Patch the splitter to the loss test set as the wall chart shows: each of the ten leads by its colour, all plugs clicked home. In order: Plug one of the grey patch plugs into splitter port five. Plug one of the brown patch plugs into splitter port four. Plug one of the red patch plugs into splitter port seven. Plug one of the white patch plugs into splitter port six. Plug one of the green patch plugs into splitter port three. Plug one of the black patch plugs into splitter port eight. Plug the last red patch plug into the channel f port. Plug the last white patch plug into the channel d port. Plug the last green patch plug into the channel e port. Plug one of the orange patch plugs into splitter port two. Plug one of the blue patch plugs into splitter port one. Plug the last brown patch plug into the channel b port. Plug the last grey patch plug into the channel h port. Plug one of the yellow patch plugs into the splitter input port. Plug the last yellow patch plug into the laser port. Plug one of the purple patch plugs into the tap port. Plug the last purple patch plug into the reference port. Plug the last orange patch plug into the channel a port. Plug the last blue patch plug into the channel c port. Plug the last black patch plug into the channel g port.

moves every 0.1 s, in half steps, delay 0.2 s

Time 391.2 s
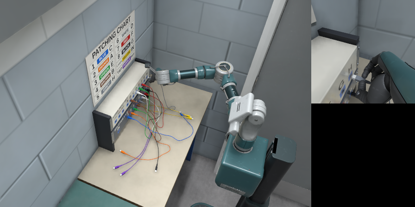C546 R507789575455585526539493592000t518536606i518556608m507545562r490543555l478542551e601745543

R497498498
R496498500
R496498500
hold
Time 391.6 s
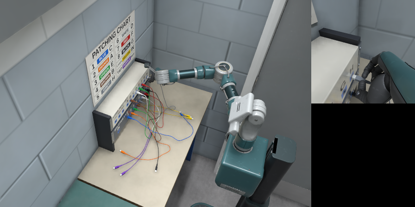C546 R506789575455586526539493592000t518536606i518556608m507545562r490543555l478542551e600745542

Rt501507497i501493496
Rt501509496i502492495
Rt501510495i502490494
Rt502514493i503487492m500500501
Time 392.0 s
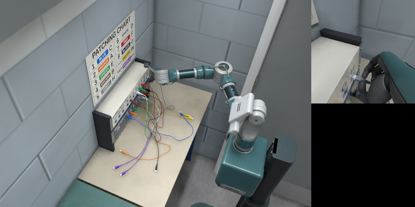C546 R505788575455585526539493592000t518536606i518556608m507545562r490543555l478542551e600745542

R498498499t503520488i504482487r500500501
R497498501500502500500t503521486i505481486
R495498501500504500500t503522486i505480486
R493498500500504500500i505480485r499500500
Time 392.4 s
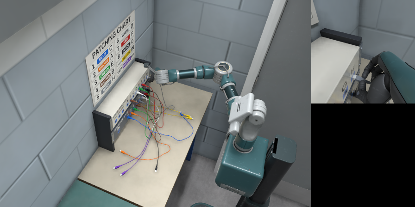C546 R505788576455585526539493592000t518536606i518557608m507545563r490543556l478542551e600745542

R491498499500504500500
R491498499500504500500
R489498498
R489500498500502500500
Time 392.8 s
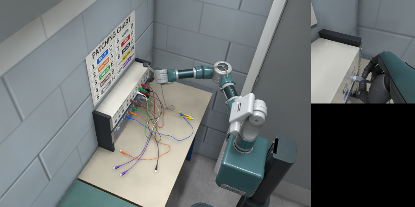C546 R505788576456586527543493590000t516536606i518557608m507545563r490543556l478542551e598745542

R487500499
R487498499
R487498499
hold
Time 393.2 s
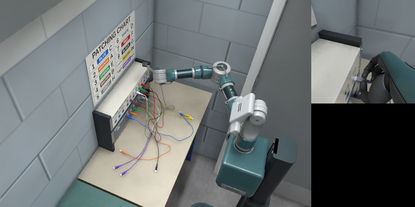C546 R504788576457586528544493590000t515537606i518557608m507545563r489543556l478542551e597745542

hold
R490498497
hold
Rt508521487i505479484
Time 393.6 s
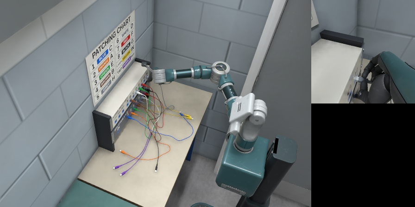C546 R504788577457586528544493590000t515537606i518557609m507545563r489543556l478542551e596745542

hold
hold
R496496495
R501496494
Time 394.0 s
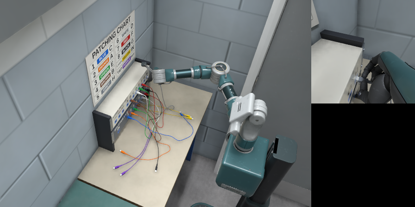C546 R504789577457586528544493589000t515537606i518557609m507545563r489543556l478542551e596745542

hold
hold
hold
hold
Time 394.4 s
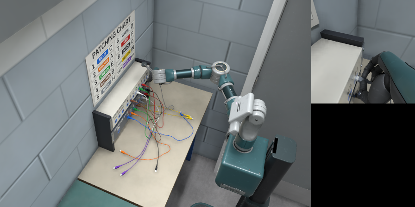C546 R504788576457586528544493590000t516537606i519557609m507545563r489543556l478542551e596745542

R500498496
hold
R499498497
Re498496499
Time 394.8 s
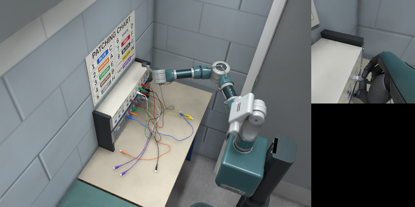C546 R504788576456586528544493590000t517536606i519557609m507545563r489543556l478542551e596745542

hold
R499494497502504501500
R502492497502508501500
hold
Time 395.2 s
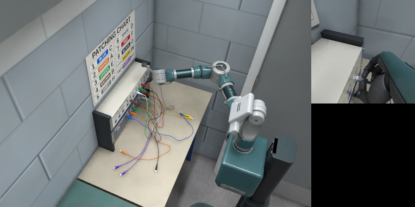C546 R504788576457586528544493590000t517536606i519557609m507545563r489543556l478542551e596744542

hold
R501496498
hold
hold
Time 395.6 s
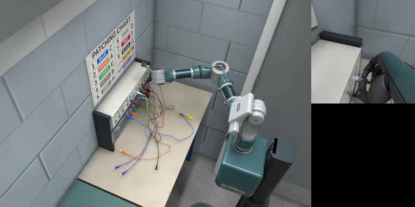C546 R504788576457585530546493588000t518536607i519556608m507545563r489543556l478542551e596744541

R498496499
R498496499500502500500
R496496500t506522486
R496496500500502500500
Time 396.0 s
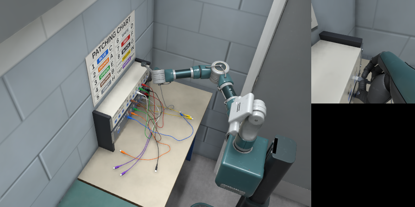C546 R504788576457585530547493588000t518536607i519556608m507545563r489543556l478542551e595744541

R495496501
R495498501500502500500
R495498501
hold
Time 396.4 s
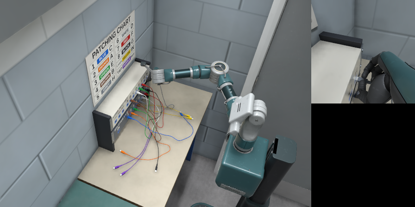C546 R503787576458586530548493588000t518536607i519556608m507545563r489543556l478542551e594744541

hold
hold
R495500501
R493500503
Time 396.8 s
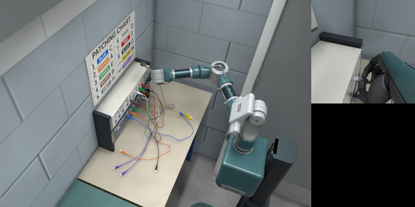C546 R503787576458586530548493587000t518536607i519556608m507545563r489543556l478542551e594744541

R491500504
R491500504
R489500503
R488500504
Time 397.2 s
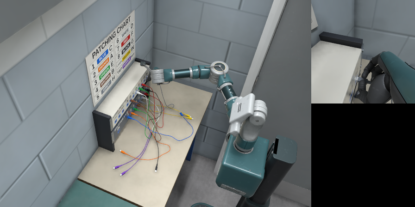C546 R503787576458586530548493587000t518536607i519556608m507545563r489543556l478542551e594744541

hold
hold
hold
hold
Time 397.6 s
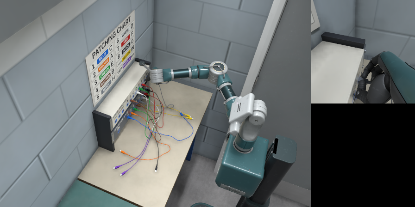C546 R502788577458586530548493587000t519536607i519556608m507545563r489543556l478542551e593744541

hold
R497498501
hold
R499498502
R502498501
R504496500
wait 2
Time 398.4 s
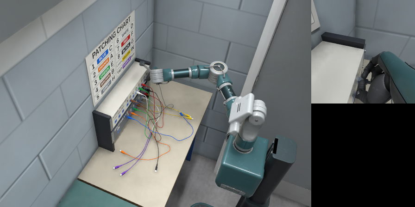C546 R502788577458586530548493587000t519536607i519556608m507545563r489543556l478542551e593744541

R502498497
hold
R502498497500500500500
hold
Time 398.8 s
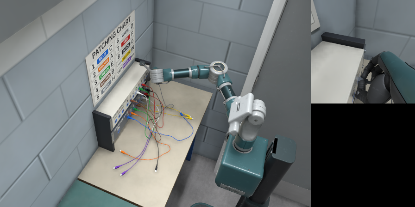C546 R502788577458586530548493587000t519536607i519556608m507545563r489543556l478542551e593744541

hold
hold
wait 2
R503498499507502497500t503516491i503485490
R503496499511502493500t501505498i501495498
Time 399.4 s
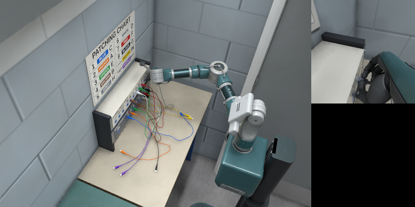C546 R502788577458586530548493588000t519536607i519556608m507545563r489543556l478542551e594744541

R503496499514502492500t500499500i500501500
R503496499511502493500i500502500
R501498498508500495500t500498500i499503500
R502496497505500499500t500498499i499504500
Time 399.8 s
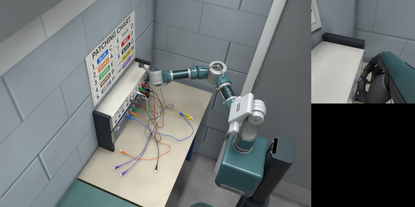C546 R503787577462585537548484586001t519534607i519556608m507545563r489543556l478542551e591744540

R513480489503500499500t500496501i499504500
R523466477t500497500
R531470449500496500500t499500500i500502500m500499504r500498503l501498502
R534488420500490500500t499502499m500500506r501498504l501498503
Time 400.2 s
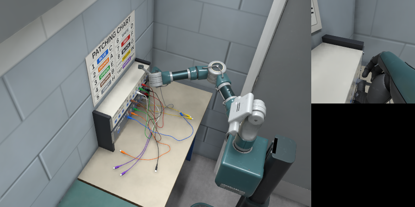C546 R504785577463584539548481586007t519531607i518561609m507545563r489543556l478542551e594742541

R531508402500488500500i500501499m500500506r500498507l501498506
R526524394500486500500m500500506r500499505
R524532391497486501500t499500500m500499505r500500504
R524532391497486501500r500500502l500500502
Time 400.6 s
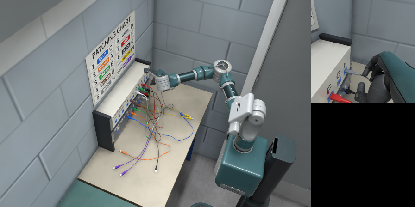C546 R510783563461584537543481588007t518532607i518562608m507545568r490541561l479539555e598742542

R524532391498486499500r500500502l500500502e487504499
R523532388498484499500m500500501e477498495
R523532388497484501500r500500501e468484490
R523532388497486501500e453462481
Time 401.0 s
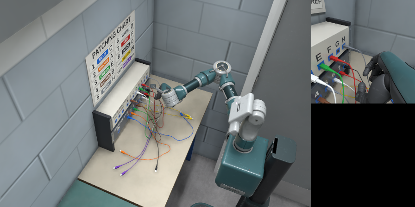C546 R515789540457584532534482592007t517532607i518562608m507544573r490540565l479539559e597744542

R522532390498486499500e440454475
R520532390498484499500e429458466
R508534390497480501500e419472460
R494536391496476500500e412480452
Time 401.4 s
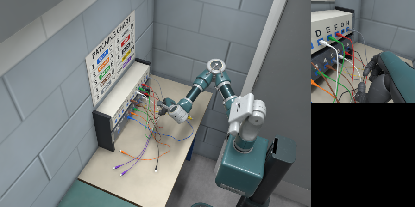C546 R520796517453584527524483596007t517532607i518562608m507544574r490540566l479539559e587738538

R471538398497470498500e414482446
R452538406497466498500e423494449
R438534413496462500500
R430534418496460500500
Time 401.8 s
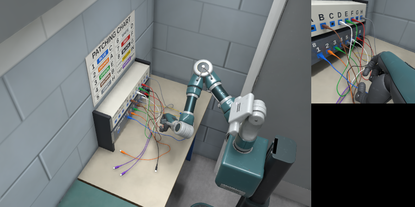C546 R517805492449584515503484599007t517532607i518562608m507544574r490540566l479539559e564732525

R427534423497462501500
R425532422497462501500e459528471
R425532422496460500500e468530476
R425534422496460500500
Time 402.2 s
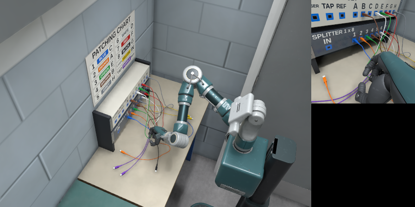C546 R502812474447585499477487596007t517532607i518562608m507544574r490540566l479539559e553737517

R424534424496460500500
R426534425497462501500
R440546440497468501500
R459558456497476501500
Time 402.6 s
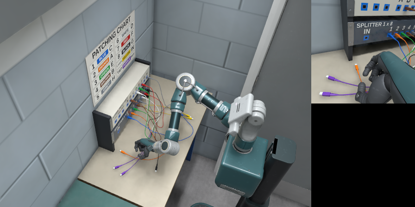C546 R488819460450585483453490588007t517532607i518562608m507544574r490540566l479539559e548741512

R478556478
R492544493
R500524500
hold
